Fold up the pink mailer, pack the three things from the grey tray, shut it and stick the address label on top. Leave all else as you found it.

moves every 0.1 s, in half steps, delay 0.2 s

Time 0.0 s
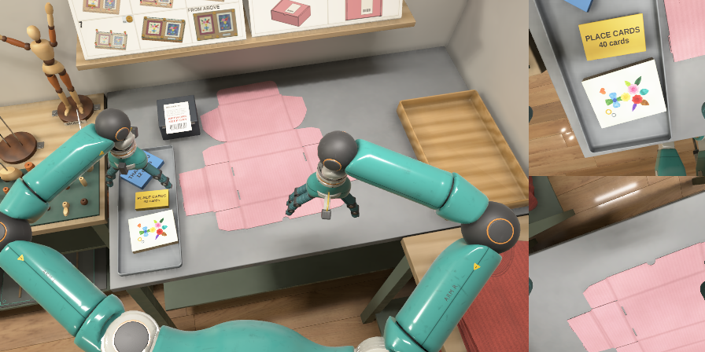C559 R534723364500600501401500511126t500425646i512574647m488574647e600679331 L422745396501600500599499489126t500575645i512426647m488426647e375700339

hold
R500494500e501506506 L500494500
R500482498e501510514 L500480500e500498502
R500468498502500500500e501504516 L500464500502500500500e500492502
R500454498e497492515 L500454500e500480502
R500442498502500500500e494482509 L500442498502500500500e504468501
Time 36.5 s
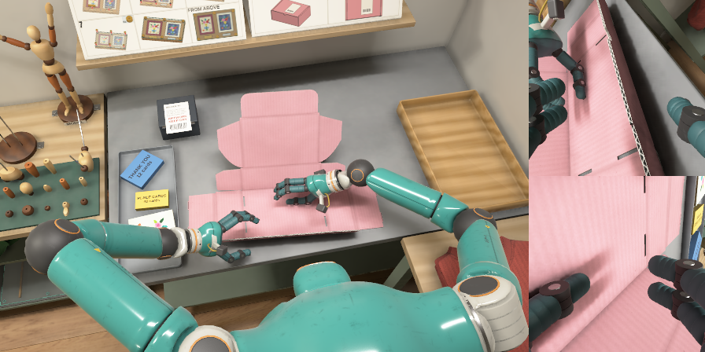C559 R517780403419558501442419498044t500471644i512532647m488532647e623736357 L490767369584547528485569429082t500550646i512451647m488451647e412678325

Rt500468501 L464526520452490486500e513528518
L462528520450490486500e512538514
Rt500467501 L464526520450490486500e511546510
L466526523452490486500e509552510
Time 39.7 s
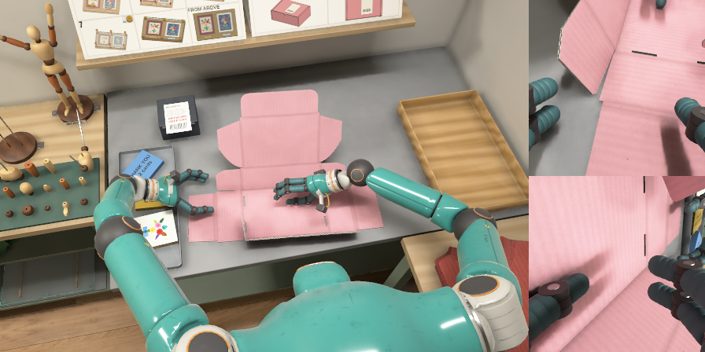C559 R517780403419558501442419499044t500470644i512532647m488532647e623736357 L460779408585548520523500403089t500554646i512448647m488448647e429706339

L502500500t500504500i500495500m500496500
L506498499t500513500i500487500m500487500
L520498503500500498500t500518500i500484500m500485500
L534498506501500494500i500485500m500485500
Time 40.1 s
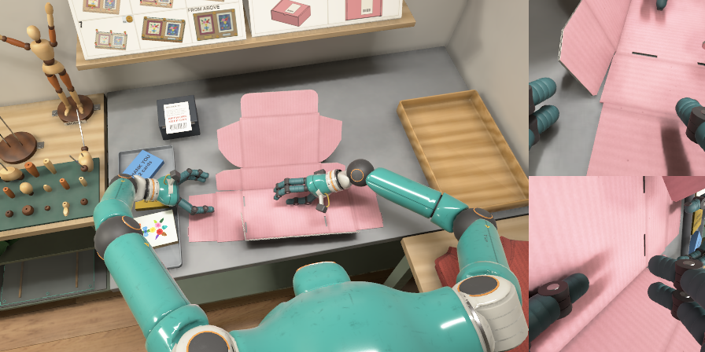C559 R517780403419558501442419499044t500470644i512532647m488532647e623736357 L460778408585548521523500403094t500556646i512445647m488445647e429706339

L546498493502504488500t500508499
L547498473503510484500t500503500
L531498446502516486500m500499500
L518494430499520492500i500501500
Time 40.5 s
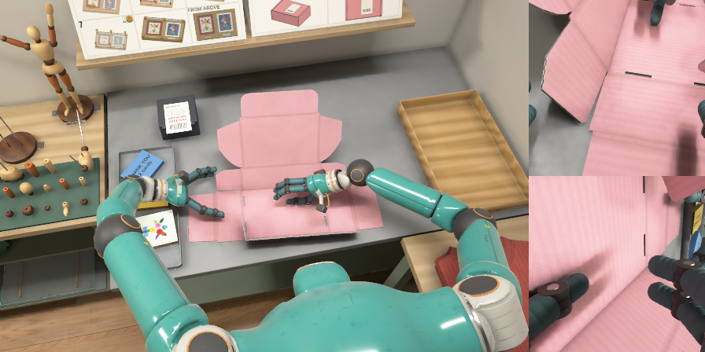C559 R517780403419558501442419499044t500470644i512532647m488532647e623736357 L468777407588542519521500402126t500573645i512427647m488428647e429705340

L524490441499516496500i500502500e483466493
L545490463500512498500
L566492493500506500500i500503501
L581500511i500503501
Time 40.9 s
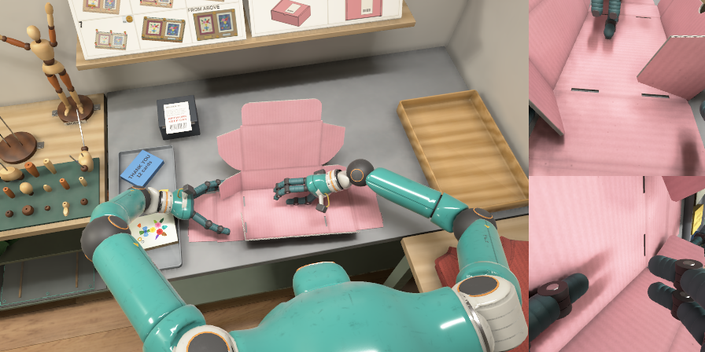C559 R517780403419558501442419498045t500470644i512532647m488532647e623736357 L474776394592537509510500401126t500574646i512426646m488428647e425701337

L583506516i500503501
Rt500465500 L575514510
L556512507t500499500i500503501
L534510506t500499500i500499500
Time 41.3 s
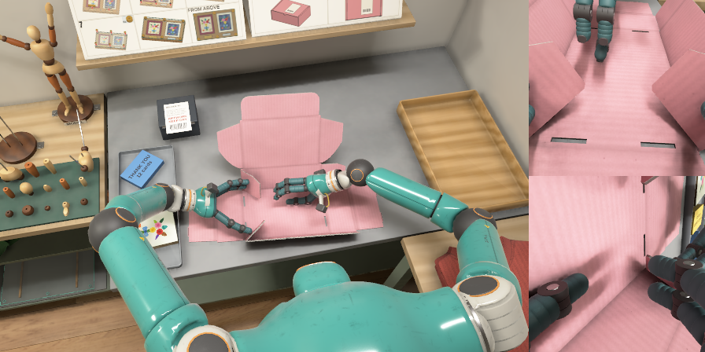C559 R517780403419558501442419499045t500470644i512532647m488532647e623736357 L490775395592537508508500400126t500574646i512428647m488428647e428699340

L513506504
L502504502
L482500501
L459496501m500500499
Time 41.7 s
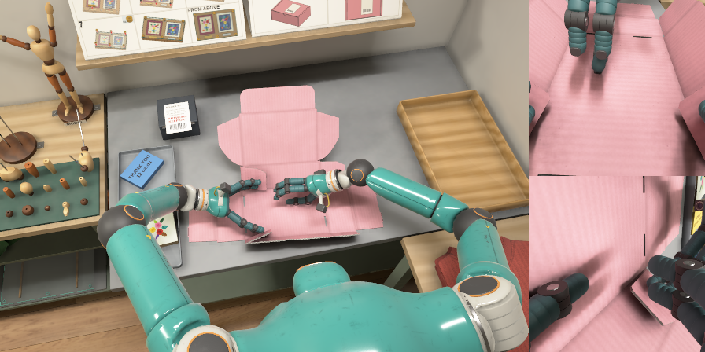C559 R517780403419558501442419498045t500470644i512532647m488532647e623736357 L497777396592537508508500400126t500573646i512427647m488428647e431700342

L429494498
L407494497t500501499
L404488492502502500500m500499500
L415478490506504503500t500501500
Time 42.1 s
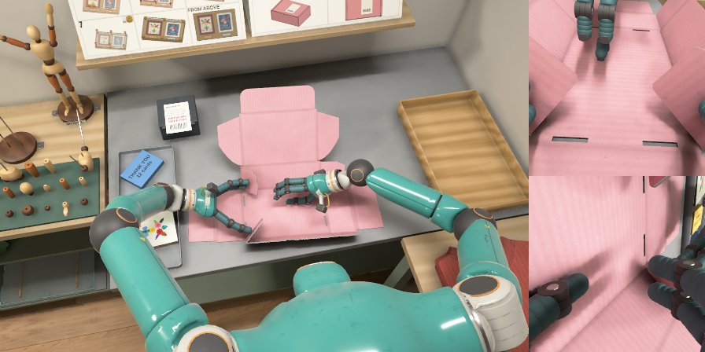C559 R517780403419558501442419498045t500470644i512532647m488532647e623736357 L486775395592538508508500400126t500573646i512427647m488428646e428700340

L445466489517510507500
Rt500465500 L478454488528518513500
L502446488536524516500
L514444488541528519500
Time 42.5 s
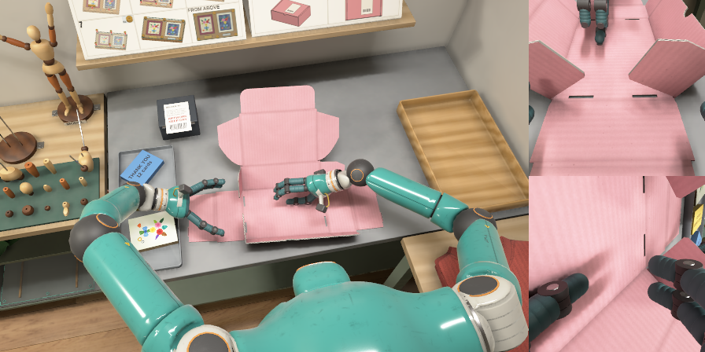C559 R517780403419558501442419498045t500470644i512532647m488532647e623736357 L471769392591541507503510401126t500574645i512427647m488427646e421696335

L520444489543528521500
L522444489545528522500
L520444489543528519500
Rt500466500 L518446491541526519500
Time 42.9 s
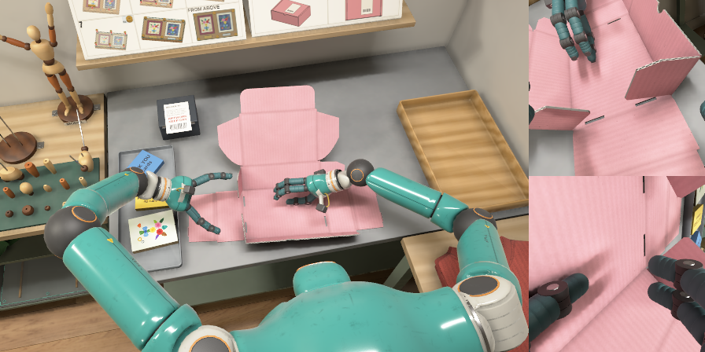C559 R517780403419558501442419498045t500470644i512532647m488532647e623736357 L474757389584553504480539410126t500574645i512427647m488427646e417680331

L515458494532520513500
L511472496521514510500
L504488499509508506500
hold
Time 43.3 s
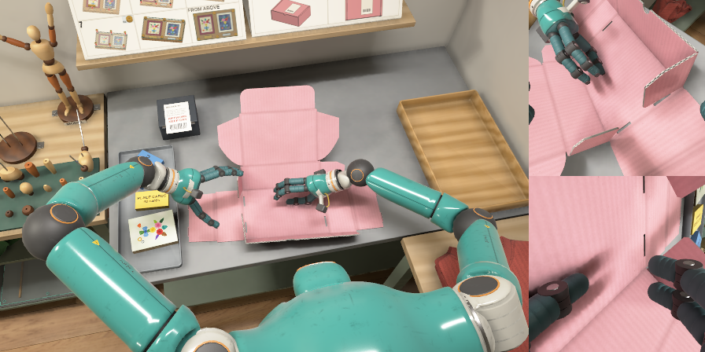C559 R517780403418558501442419498044t500470644i512532647m488532647e623736357 L477747386578563506460557429126t500574645i512427647m488427646e415667326

hold
hold
hold
R509520493494508497500 Lt500496500i500504500m500505500
R509504493494514497500e521490497 Lt500488500i500512500m500512500
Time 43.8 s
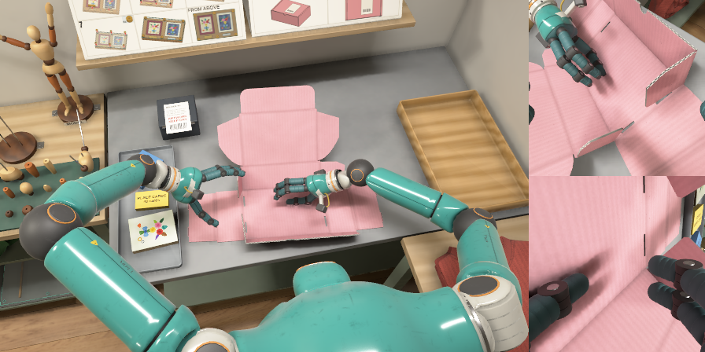C559 R517780403419558501442419499044t500470644i512532647m488532647e623736357 L477746386577564506457558431126t500574645i512427647m488427646e415665325

R499492484488514496500e515482505 Lt500488500i500511500m500512500
R485488471481512495500t500473499 Lt500491500i500511500m500511500
R461498453471502493500t500481499 Lt500494500i500511500m500511500
R445512438467494492500t500490500 Lt500495500i500511500m500512500
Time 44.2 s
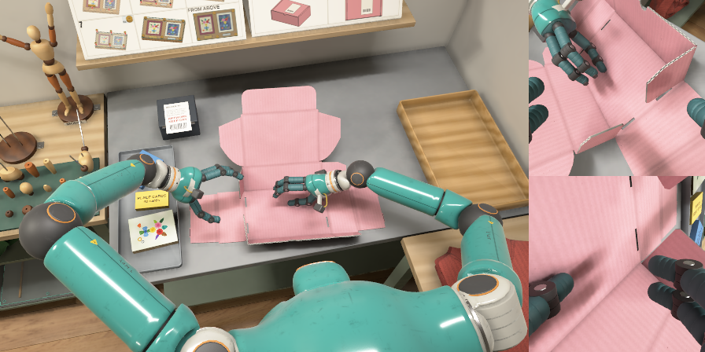C559 R516776402420560506441420507060t500454646i512532647m488532647e626733358 L477746386577564506457558431106t500562646i512439647m488440647e415665325

R445520428469492493500t500497500 Lt500494500i500511500m500511500
R456522426475494494500t500501501 Lt500493500i500511500m500511500
R471522432484496497500t500503501 Lt500492500i500511500m500512500
R485518445t500503501 Lt500492500i500511500m500512500
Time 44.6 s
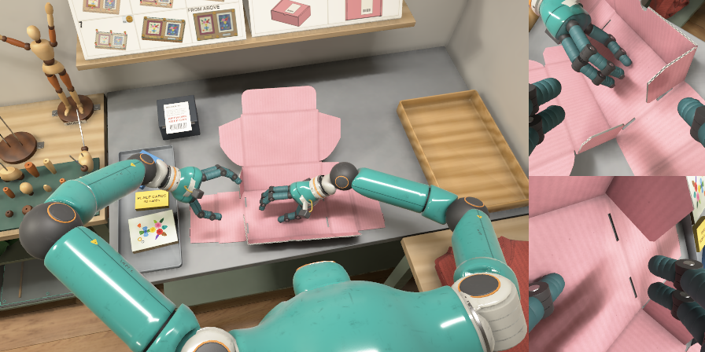C559 R506776389424564492435427521063t500452646i512532647m488532647e619732362 L477746386577564506457558431085t500555646i512452647m488453647e415664325

R495514457t500503500 Lt500491500i500511500m500510500
R502510466t500502500 Lt500491500i500505500m500505500
R506508463t500502500 Lt500491500i500505500m500503500
R509506455t500502500 Lt500490500
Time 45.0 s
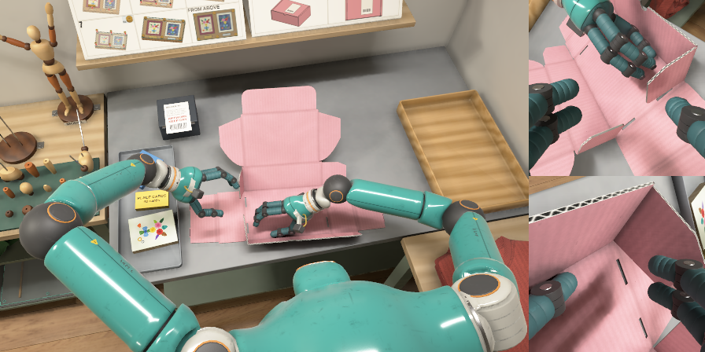C559 R503778379425565488435428523053t500461647i512532647m488532647e617734361 L477746386577564506457558431062t500545646i512465647m488466647e415665325

R510504451t500502499e522504487 Lt500497499i500505499m500505499
R508504449t500502499 Lt500487497i500512497m500512497
R508502451t500502499 Lt500496499i500502499m500502499
R508502451t500502500 L502504500502500500500t500499501i500496501m500496501
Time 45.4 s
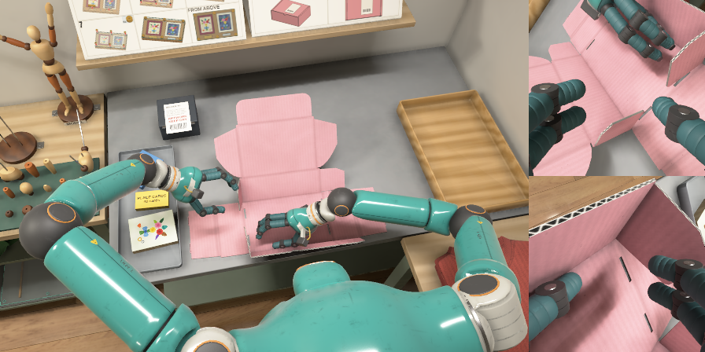C559 R505778370424564488435428524050t500465646i512532647m488532647e621735359 L477746386577564506457558431049t500536646i512470646m488470646e415664325

R508502451 L515504496506502503500t500503501
R508502453 L530506491513504506500
R506502463 L553510484524508512500i500499500
R506500475 L572512480534512518500
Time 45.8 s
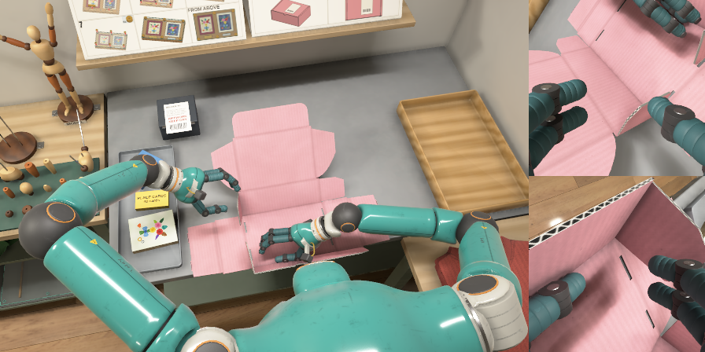C559 R507778359424564488435428524047t500467646i512532647m488532647e625737355 L480746386576565508456560433046t500533645i512469647m488469647e415664325

R511490492498494500500 L585512476537514520500
R519474509498490500500 L589514474539514523500
R533456522496488501500 L586526480535512520500
R550444527489490502500 L579540489526510516500
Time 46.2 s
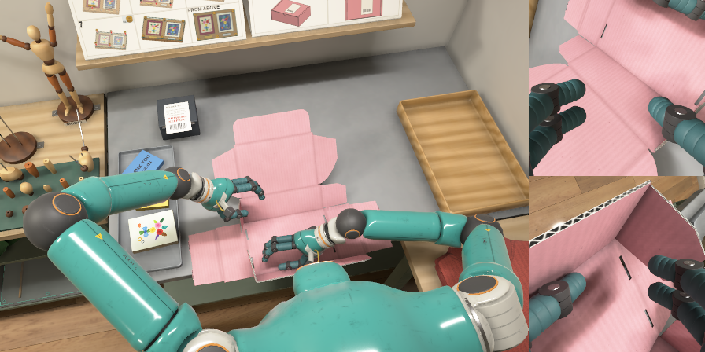C559 R509777355425565486434428522047t500467646i512532647m488532647e627738354 L496748382567572518442567454047t500533645i512469647m488469647e419659327

R570446530477500502500 L565560497514506512500
R583454528467512501500 L554574503507502509500
R589464525459522501500 L542580505501500506500
R592470521455526501500 L530576505497500504500
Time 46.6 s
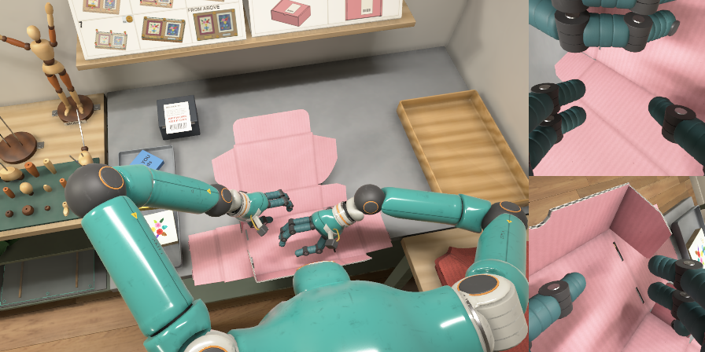C559 R522765362425562477434431529047t500467646i512532647m488532647e636727356 L512759381559576526431565469047t500533645i512469647m488469647e433657339

R591480513453528500500 L516560503
R586488506453530502500 L506542501
R579504491453530502500 L502520500
R573518478453530500500
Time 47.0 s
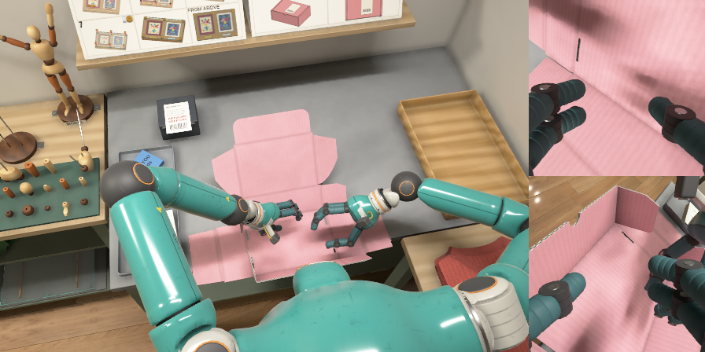C559 R542759366420553473443446562047t500467646i512532647m488532647e652719346 L517773382558578525429563468047t500533645i512469647m488469647e441669348

R568526471453530500500e540480440 L500502500
R564530468453528500500e536480441
R562530470457528501500e532482442
R558526469459526501500
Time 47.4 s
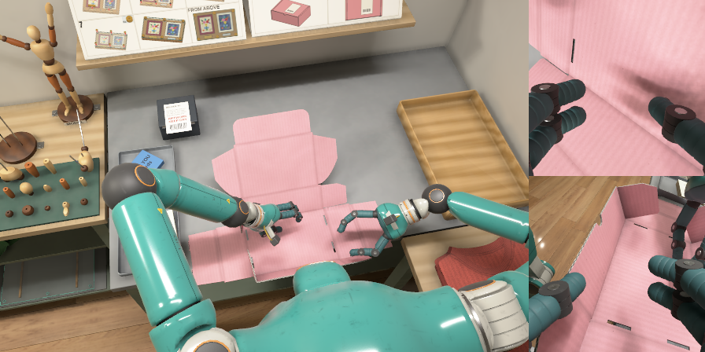C559 R558762361414544475461473588047t500467646i512532647m488532647e663715333 L517775382558578526429563468047t500533645i512469647m488469647e441671348

R542520477469520501500
R527512486480512501500
R513508494490506500500
hold
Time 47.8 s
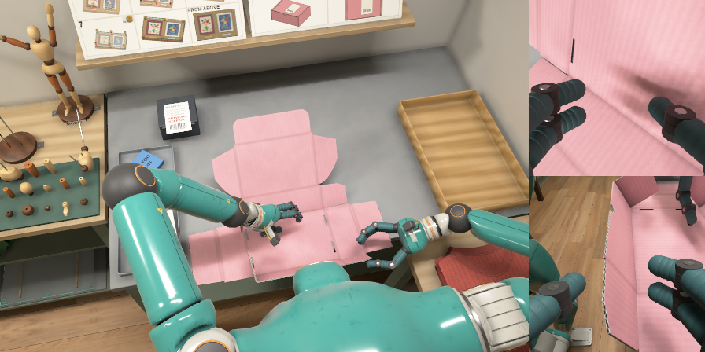C559 R568767356410538480477497597047t500467646i512532647m488532647e669711322 L517775382558578526429563468047t500533645i512469647m488469647e441671348

hold
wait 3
L500500498
hold
hold
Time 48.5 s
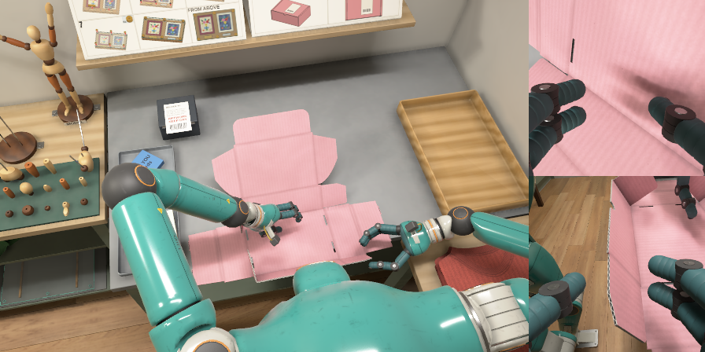C559 R569768356409537480479500598047t500467646i512532647m488532647e669711320 L517775382558578526429563468047t500533645i512469647m488469647e441671348

hold
R495510507t500492500i500508500m500508500 L494514499500502500500
R489520516500502500500t500483500i500517500m500517500 L488528498500504500500
R486536522500504500500t500480500i500520500m500520500 L490532498
R490548527 L496528499
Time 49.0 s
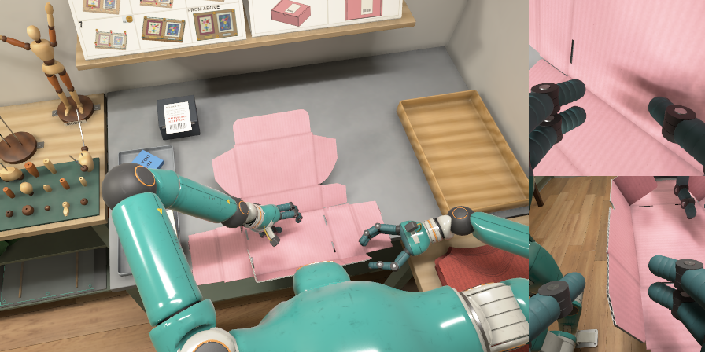C559 R569768356409537480479500598050t500466646i512533647m488533647e669712321 L517776381558578525429563469047t500533645i512468647m488468647e441672348

R491542541 L500526498
R492528560 L504528499t500506502
R485512577e467522549 L504524499t500510503
R476498583e464516557 L504520499t500515505
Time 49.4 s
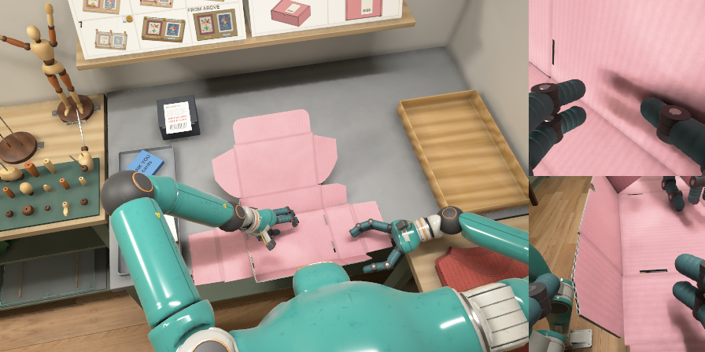C559 R566777362409537482480500598088t500446646i512552647m488552647e664721324 L515781381558578525429563469039t500525643i512469647m488469647e439677348

R460490570e463514555 Lt500519506
R442490547t500502500 Lt500522506
R426490516500496500500t500503500 Lt500525506
R419496489500490500500 Lt500527506
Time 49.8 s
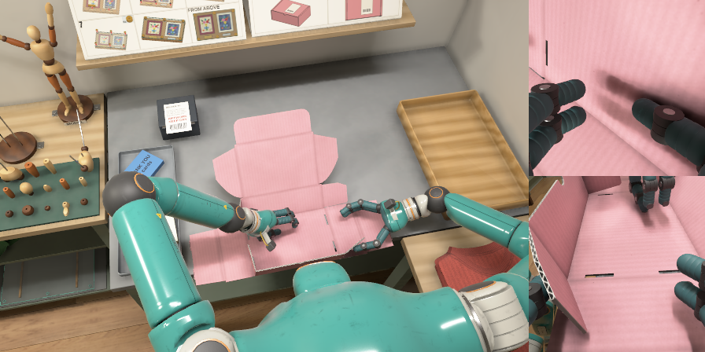C559 R561778378409537481480500598092t500444645i512553647m488553647e656726335 L515782381557578525428563469034t500520641i512468647m488468647e440678348

R419506472502482500500 Lt500530505
R427514466500478500500 L504518499t500532505
R446516471500480500500 Lt500534504
R471512481500486500500e476506520 Lt500535504
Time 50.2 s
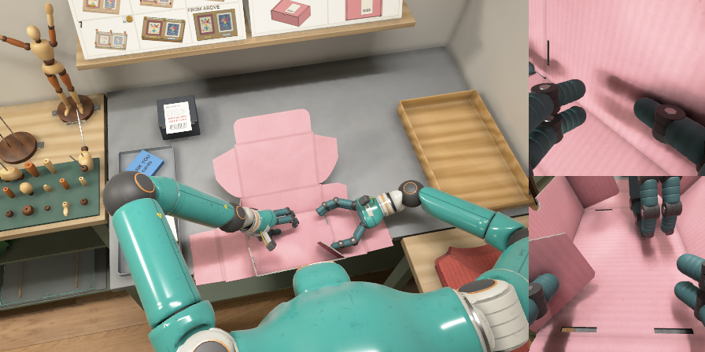C559 R544777376411537474472500596089t500447645i512553647m488553647e647731343 L515782381557578525428563470036t500522642i512468647m488468647e440678348

R498502498500498500500 Lt500536503
R521490518500510498500t500499500 Lt500537503
R550484529500524498500 Lt500538503
R569484534500534500500
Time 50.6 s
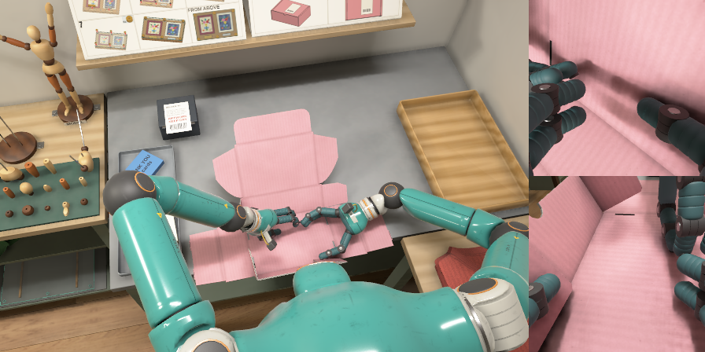C559 R537779371414537465463500593088t500447645i512553647m488553647e642733347 L516781381558578525428563470038t500524643i512468647m488468647e440677348

R582496534500538498500t500499500 Lt500539502
R584506534501534496500
R582510544502524490500e537466472 Lt500539501
R578508553502512486500e522462500 Lt500539501
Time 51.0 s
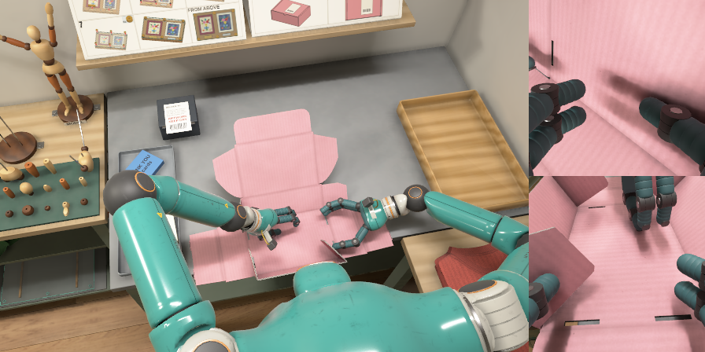C559 R550777378409538485484500599089t500447646i512553647m488553647e653728338 L516781381558578525428563470040t500526643i512468647m488468647e440677348

R566502566500506486500 Lt500539501
R551502569500502490500 Lt500539501
R532500562501500494500
R517502543
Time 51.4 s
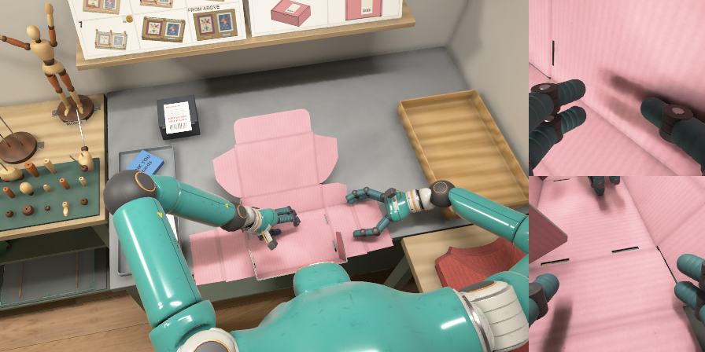C559 R567779390411546497497500600089t500446646i512553647m488553647e658722336 L516781382558578525428563470041t500527643i512469647m488468647e440677349

R506500523 Lt500540501
hold
Lt500540500
hold
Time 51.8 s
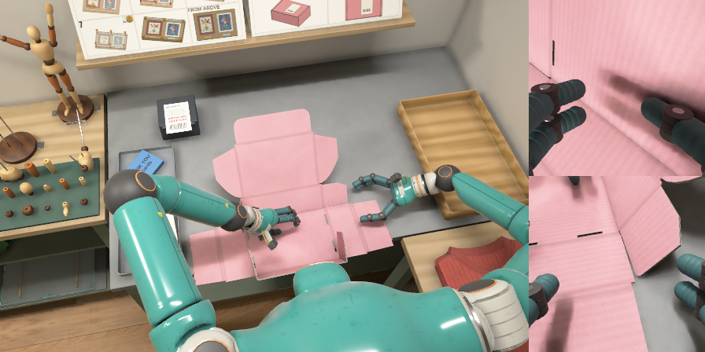C559 R572779399413548497497500600089t500446646i512553647m488553647e655722340 L516781382558578525428563470041t500527643i512468647m488468647e440677349

Lt500540500
hold
R499502504
R499502506
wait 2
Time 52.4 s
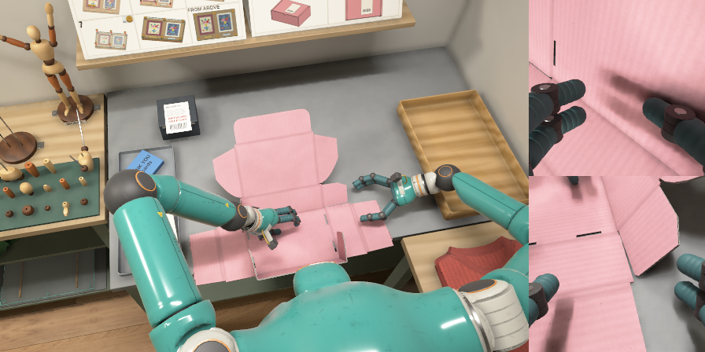C559 R572779399413549497497500600089t500446646i512553647m488553647e655722340 L516781382558578525428563470042t500528643i512468647m488468647e440677349

hold
R496502501t500491500i500508500m500508500 L495528495
R490502500t500484500i500517500m500517500 L495526495
R475502504499498504500t500483501i500515501m500515501
R463502506499498508500i500513499m500513499
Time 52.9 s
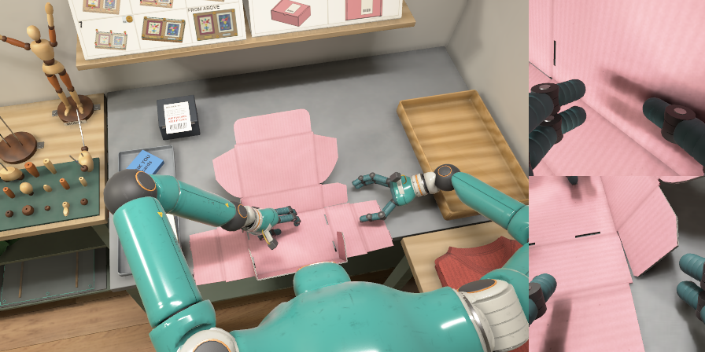C559 R571779399413548497497500600099t500441646i512557647m488558647e655722340 L516781382558578525428563470043t500528643i512469647m488468647e440677349

R455502492500496512500t500493499
R456500470499492516500t500497499
R479498444498484514500m500501500 Lt500538501
R500494427499480508500e520494475
